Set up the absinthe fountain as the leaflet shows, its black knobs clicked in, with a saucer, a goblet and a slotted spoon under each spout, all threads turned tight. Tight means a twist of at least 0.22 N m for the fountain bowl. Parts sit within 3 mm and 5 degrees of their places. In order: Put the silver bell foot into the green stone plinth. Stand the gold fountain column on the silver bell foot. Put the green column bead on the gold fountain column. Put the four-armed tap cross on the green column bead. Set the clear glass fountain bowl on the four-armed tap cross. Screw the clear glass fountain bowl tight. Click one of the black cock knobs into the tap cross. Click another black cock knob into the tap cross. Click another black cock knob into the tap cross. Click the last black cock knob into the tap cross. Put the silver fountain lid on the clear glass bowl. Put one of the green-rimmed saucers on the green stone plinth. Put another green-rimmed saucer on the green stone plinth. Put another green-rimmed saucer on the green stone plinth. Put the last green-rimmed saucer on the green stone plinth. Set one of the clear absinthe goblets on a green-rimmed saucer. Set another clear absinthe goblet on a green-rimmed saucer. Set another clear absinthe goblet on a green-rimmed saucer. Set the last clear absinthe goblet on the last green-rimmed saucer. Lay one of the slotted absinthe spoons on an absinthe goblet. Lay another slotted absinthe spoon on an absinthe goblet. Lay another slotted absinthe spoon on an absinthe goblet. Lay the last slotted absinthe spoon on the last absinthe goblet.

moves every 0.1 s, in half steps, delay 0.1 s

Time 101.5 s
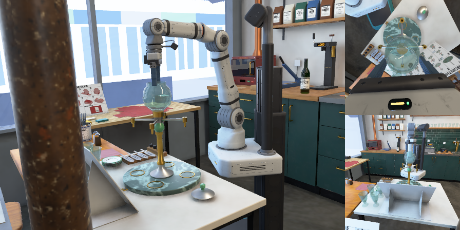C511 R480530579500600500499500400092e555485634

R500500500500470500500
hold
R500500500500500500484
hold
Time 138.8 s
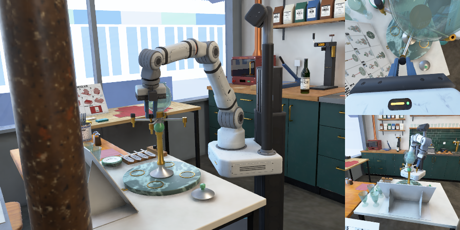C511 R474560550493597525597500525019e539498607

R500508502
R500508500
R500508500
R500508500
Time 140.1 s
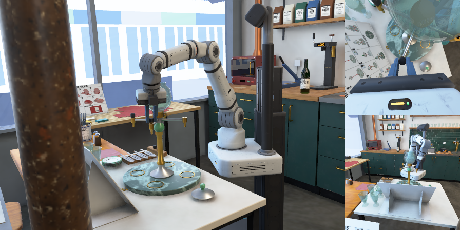C511 R474564551493597524597501525019e539498607

hold
R500512500
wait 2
R500504500
R500496500
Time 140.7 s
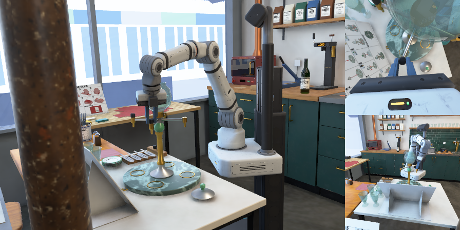C511 R474565551493597525597501525019e539498607

hold
R500496500
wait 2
R500496500500500500519
hold
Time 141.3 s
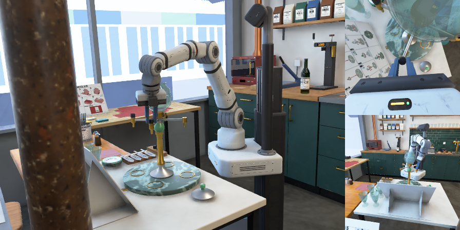C511 R474565551494597525597500525019e539498607

hold
hold
hold
R500500500
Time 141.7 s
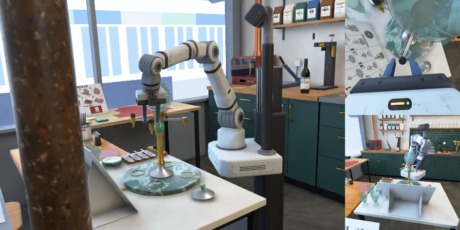C511 R474564551494597525597500525038e539498607

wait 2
R500474500
R496448502
R476430510498502500500
R450430523
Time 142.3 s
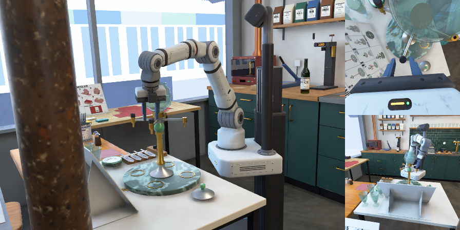C511 R473558551494597525597500525038e538498607

R423438539498504498500
R409448557496504498500
R409464577496504498500
R417478593496502500500
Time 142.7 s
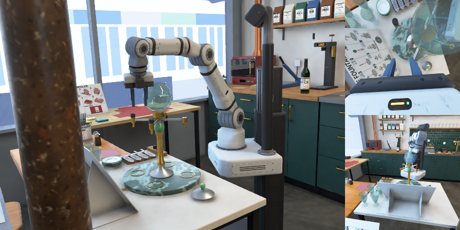C511 R458546560495597522597500523038e529502609

R435498605
R452514615
R470530620
R482538620500498500500
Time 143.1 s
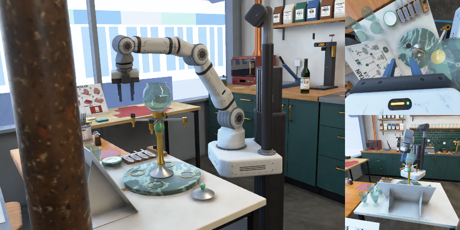C511 R446546581496598521598500522038e528498620

R494548618500496500500
R504554616500494500500
R512562612502494502500
R520566608502492502500
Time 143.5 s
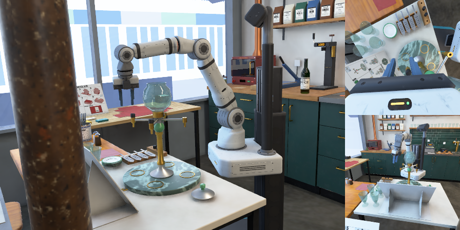C511 R445556605495598520597500525038e535492631

R525572602502490500500
R531576598502490500500
R535580594502488500500
R539582589502488500500
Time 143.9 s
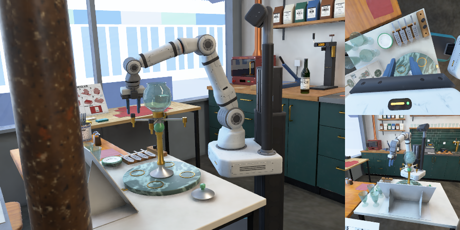C511 R450571626493598521595500531038e542488639

R543584585502486500500
R545588581502486500500
R547588579502486502500
R549588579502488502500
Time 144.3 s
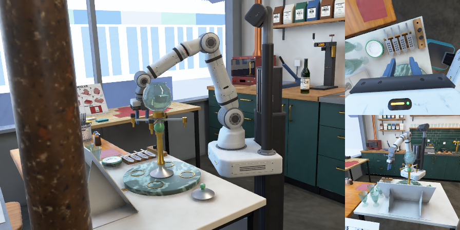C511 R459589643491597521592500540038e546487644

R549588577502490502500
R549590575502490500500
R545592571504492500500
R541590563504494500500
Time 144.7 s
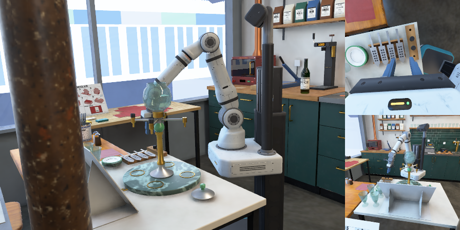C511 R469607658489597521588500547038e544487647

R529576546
R518558526
R508532510
R502512502
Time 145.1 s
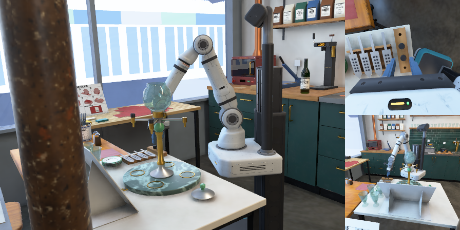C511 R474621666488597522587500549038e537490650

R500500500500498502500
hold
R500498500500500500500
R500506500
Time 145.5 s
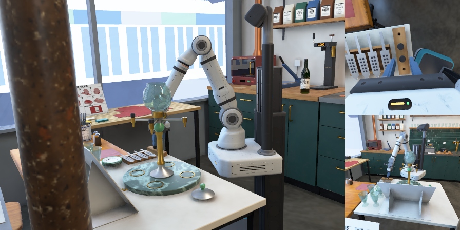C511 R474622666487597522587500549038e537489650

R498518496500500500500
R500526496
R500526498502498500500
R500522500
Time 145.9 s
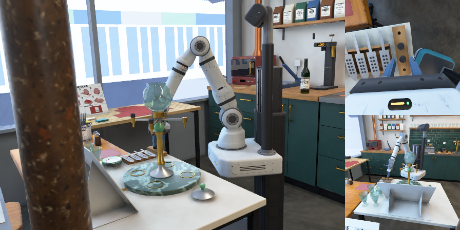C511 R474625666487597522587500549038e534491650

R500520500
R500516500
hold
hold
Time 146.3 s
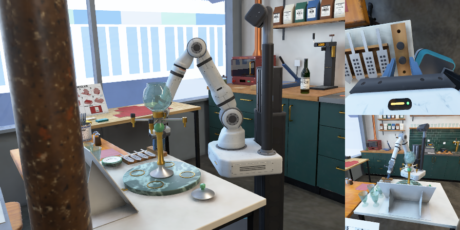C511 R474629666487597523587500550038e530492650

hold
R500498500500500500462
hold
R500500500
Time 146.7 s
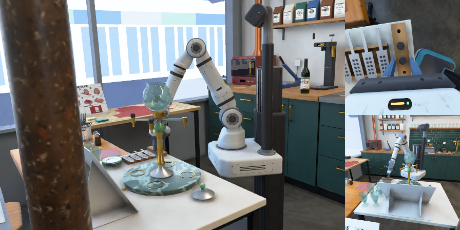C511 R474629666487597523587500550033e530492650

hold
hold
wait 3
R500484500
R500466500
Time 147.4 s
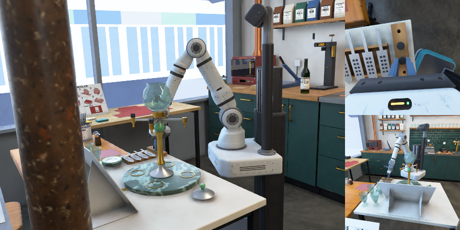C511 R474629666487597523587500550019e531492650

R500450498500492500500
R500444496500482500500
R498438490500466500500
R498434484500454500500
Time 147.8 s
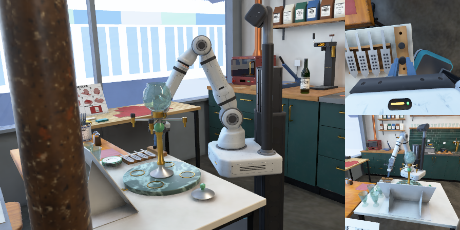C511 R474621665486597522584500555019e538489649

R498434478500444500500
R496434474500442500500
R496432470500440500500
R498426466500440498500
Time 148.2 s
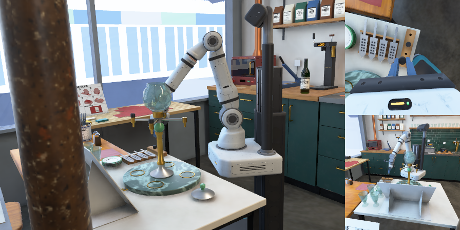C511 R473606661478596515556500583019e556484649

R499418460500440498500
R499410452500442500500
R499406444500442500500
R501402440500440500500
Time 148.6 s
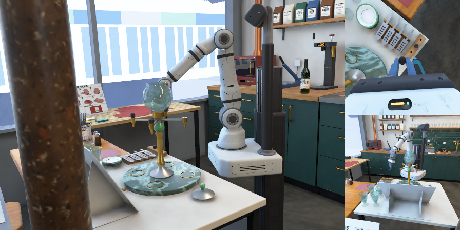C511 R473591654475597506523500597019e566483648

R505402434498440498500
R509406430498440498500
R513418428500442500500
R515430428500442500500
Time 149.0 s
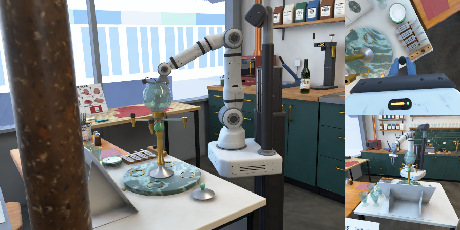C511 R474569639475597494477500597019e578483648

R519442430500440500500
R521450432500440498500
R525464434500440498500
R527474434498442500500
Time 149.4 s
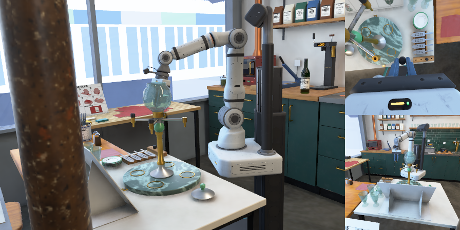C511 R478558625479597485440499580019e581483649

R531484434498444500500
R535490435500448500500
R531496448500456498500
R521498462498468498500
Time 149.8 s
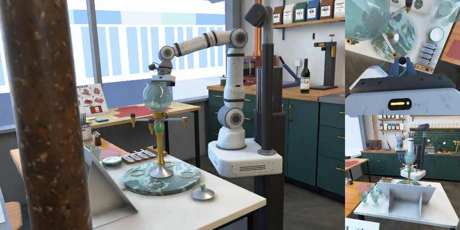C511 R484555611486597479414499552019e581483650

R512500480498484500500
hold
R502500500500500500500
R500500500
